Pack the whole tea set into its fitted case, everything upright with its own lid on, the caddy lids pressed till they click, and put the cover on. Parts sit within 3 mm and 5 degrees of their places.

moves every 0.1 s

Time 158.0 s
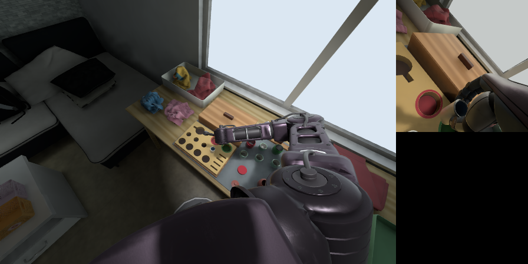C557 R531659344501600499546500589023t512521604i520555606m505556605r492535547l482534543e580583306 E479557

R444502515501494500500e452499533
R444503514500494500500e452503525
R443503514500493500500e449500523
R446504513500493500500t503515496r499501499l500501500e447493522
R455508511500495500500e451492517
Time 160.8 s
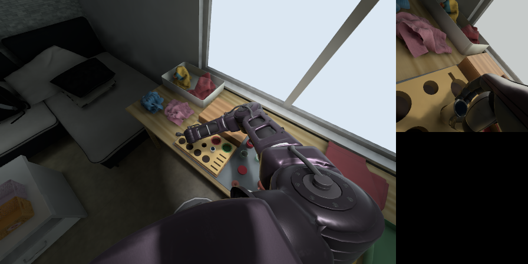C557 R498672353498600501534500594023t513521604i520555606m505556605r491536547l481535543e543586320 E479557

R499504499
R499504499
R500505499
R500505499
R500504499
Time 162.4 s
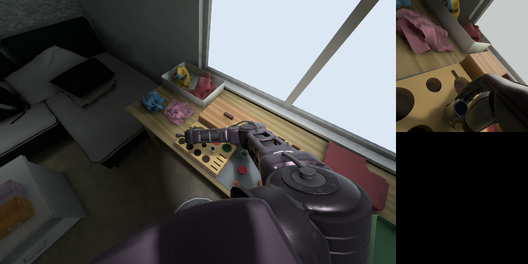C557 R498674353498600500535500594022t512521604i520555605m505556605r491536547l481535543e548600309 E479557

Re502524475
Re499524474
Re497523473
R499500499e493522472
Re490521471
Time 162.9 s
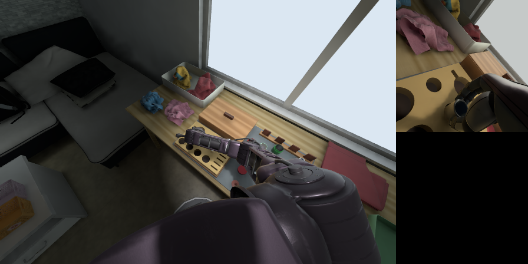C557 R498675353498600500534500594022t512521604i520555605m505556605r491536547l481535543e547612296 E479557

Re487520471
Re484518471
Re481516471
Re477514471
Re474512473
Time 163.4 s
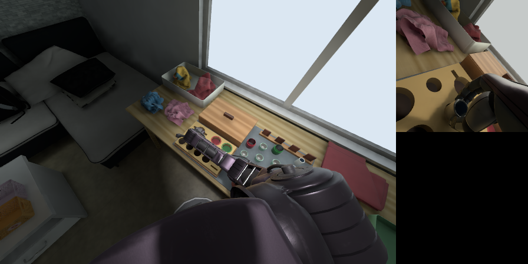C557 R498675353498600501534500594022t513521604i520555605m505556605r491536547l481535543e538621282 E479557

R499500499e472510474
Re469507475
Rt501512498i499492498m500496499e469504478
Rt500504499i500497499m500498499
R499499499t500499500i500501500m500501500
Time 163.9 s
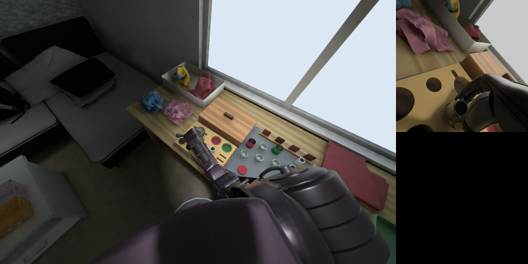C557 R498674353498600501535500594023t513520605i520556606m505556605r491536547l481535543e525623272 E479557

Rt500497500i500503500m500503500
Rt500495500i499505500m500505500
R499500499t500489500i500512500m500512500r500499503l501498502
Rt500492500i500510500m500509500l500499502
Rt500496500i500506500r500498506l501498505
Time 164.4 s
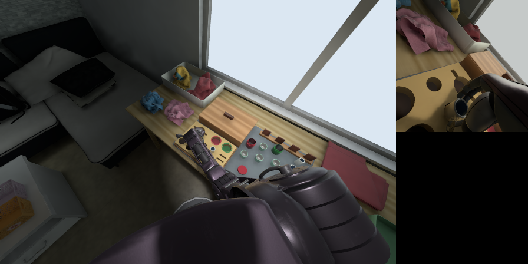C557 R498675353498600501535500594043t512511605i520567606m505566605r491535549l482534544e525624272 E479557

Rr500499503l500499503
hold
Rr500500502l500500501
Rl501500501
hold
Rr500500502l500500501
R499498500l500500501
R499493499499500499500l500500501
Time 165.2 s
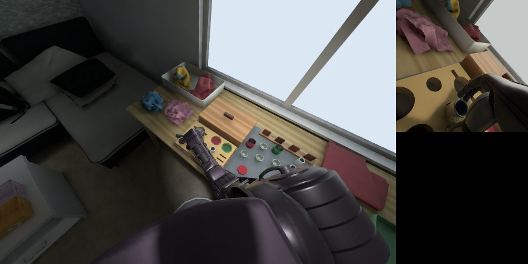C557 R498674353498600501535500594044t512511605i520568606m505568605r491534555l482533549e525624272 E479557

R500488499499500498500l501500501
R507484497
R516484494
R531488488l500500501
R543493484
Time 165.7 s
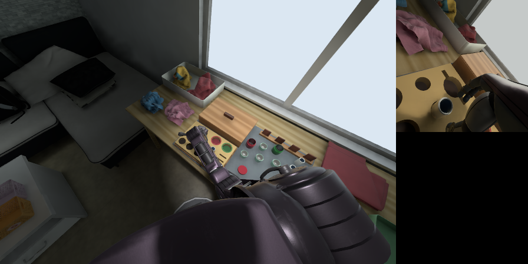C557 R504668351500600500535500594044t512511605i520568606m505568605r491534555l482533550e529625269 E479557

R551496482e542504478
R553497481
R553497481
R553497481
R554497481e537494475
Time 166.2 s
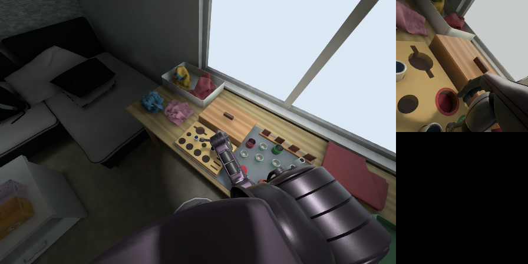C557 R530666341500600500534500594044t512511605i520568606m505568605r491534555l482533550e549625257 E479557

R554497481e535492474
R554497481
R554498481
R553499481
R554499481
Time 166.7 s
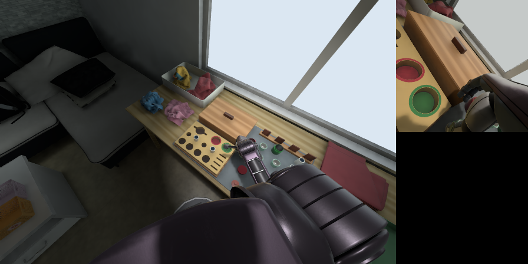C557 R557665332500600500534500594044t512511605i520568606m505568605r491534555l482533550e567619244 E479557

R553499482
R553499482
R554500481
R555500481
R554501481
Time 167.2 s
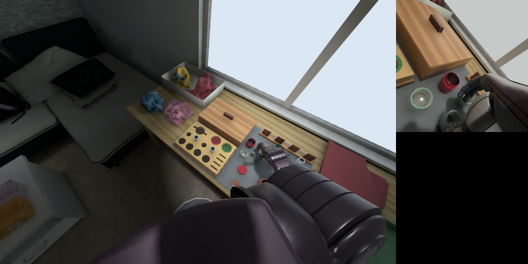C557 R584665322500600500534500594044t512511605i520568606m505568605r491534555l482533550e583607234 E479557

R553501481
R554502481
R553502482
R553503482
R551504482
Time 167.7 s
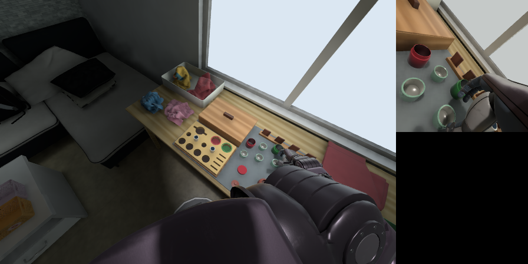C557 R611666313500600500534500594044t512511605i520568606m505568605r491534555l482533550e595593231 E479557

R547508483
R540511486
R526512492
R512511496
R502507499
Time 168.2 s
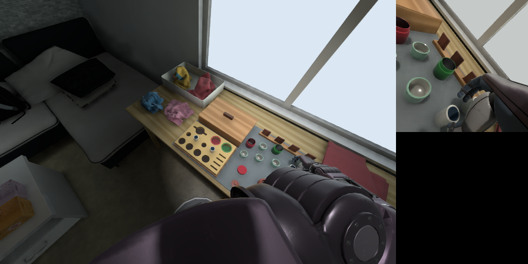C557 R628671307500600500534500594044t512511605i520568606m505568605r491534555l482533550e603582238 E479557

R499503500
hold
hold
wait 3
R497499501
R497499502
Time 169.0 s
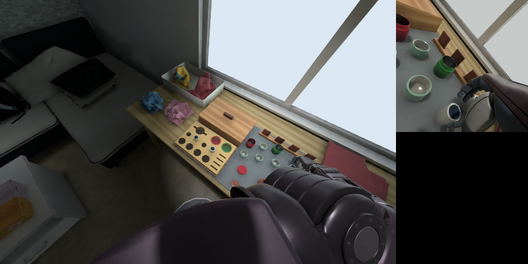C557 R628672307500600500535500594044t512511605i520568606m505568605r491534555l482533550e603583239 E479557

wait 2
R498499500
hold
R499500500
R501502500499500500500
R501503500
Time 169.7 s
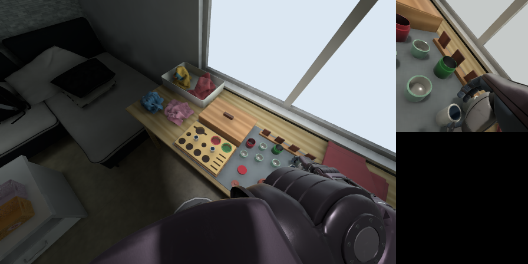C557 R628672307500600500535500594044t512511605i520568606m505568605r491534555l482533550e603583240 E479557

R501504500
R499505500
R499505500
R498506500
R498505501
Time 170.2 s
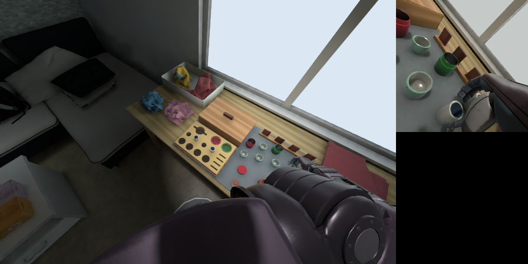C557 R629675307500600500535500594044t512511605i520568606m505568605r491534555l482533550e603583242 E479557

R498506500
R499505500
R498505500
R498503501
hold
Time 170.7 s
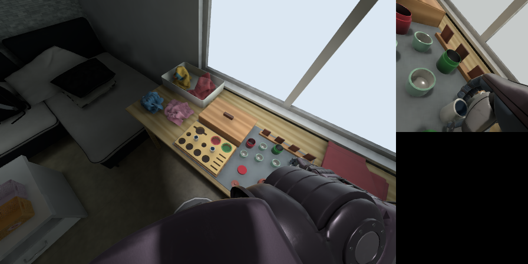C557 R629678307500600500535500594044t512511605i520568606m505568605r491534555l482533550e603585244 E479557

hold
hold
Rt500505500i500495500m500495500
hold
Rt500505500i500495500
Rt500505500i500494500m500495500
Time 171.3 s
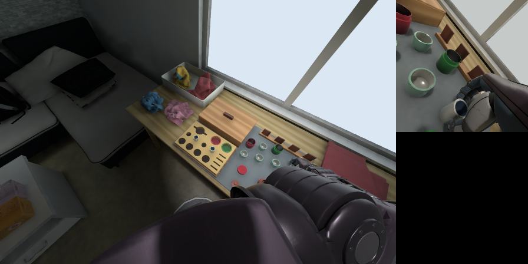C557 R629678307500600500535500594035t513516605i520563606m505563605r491534555l482533550e603585244 E479557

Rt500504500i500494500
Rt500504500i500494500m500495500
Rt500505500i500493500m500495500
Rt500505500i500493500
Rt500500499i500499499m500495500
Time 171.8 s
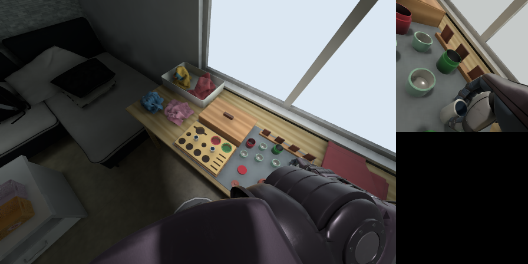C557 R629678307500600500535500594025t512519605i520556606m505557605r491534555l482533550e603585244 E479557

Rt501505499i499496499m500499500
Rt501512497i499494498m500497498r500500499l500500498
Rt502518496i499491498m500495498r500500497l501500498
R498496500m500494498
R497491500i499491497l501501498
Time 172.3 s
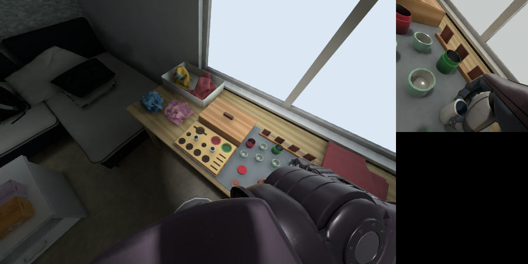C557 R629677307500600500535500594023t512521604i521555606m505557605r491534553l482533548e603585244 E479557

R491483502500499500500m499493497r500500498l501500498
R481474505r500500498
R470470508500498500500r500500498l500500498
R460473511500497500500
R452480515500496499500m500494498r500500498l500500498
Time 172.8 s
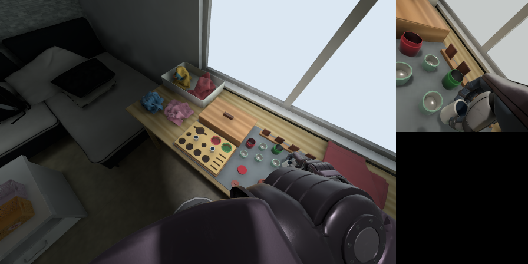C557 R616666310500600499531501595022t512521605i521555605m505556605r492534550l482533545e600587233 E479557

R446488517501495500500
R445493517501495500500
R444495517500495500500r500501498l500501499
R443495517500496500500
R443495517500496501500
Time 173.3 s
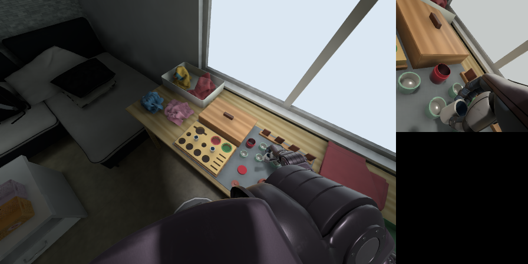C557 R589662319501600500524500597022t512521605i521555605m505556605r492534548l482534544e590599231 E479557

R443495517500495501500
R444495517500495500500e484520517
R444495516500495500500
R444495516500495500500i498491498r500501499l500501499
R444495516500495500500
